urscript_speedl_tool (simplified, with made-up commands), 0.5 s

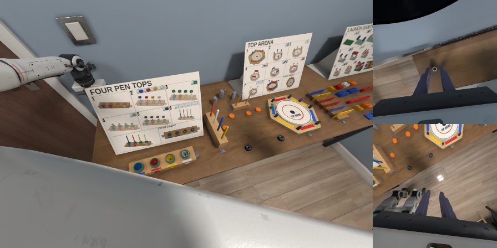R 459 252 103, 0 100 0, 94 0 -35, 30. L -445 532 470, 0 100 0, 99 0 13, 30. Base. Head 13 56. Camera 560, 0 83 56, 100 0 0

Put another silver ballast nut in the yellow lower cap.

right: speedl(in_tool([0.000, 0.000, 0.000, 0.00, 0.00, 0.00]), a=5)
right: rq_move(195)
left: speedl(in_tool([0.002, -0.002, 0.020, 0.00, 0.00, 0.05]), a=5)
left: rq_move(196)
set_base([0.000, 0.000, 0.000])
set_head([0.00, 0.00])
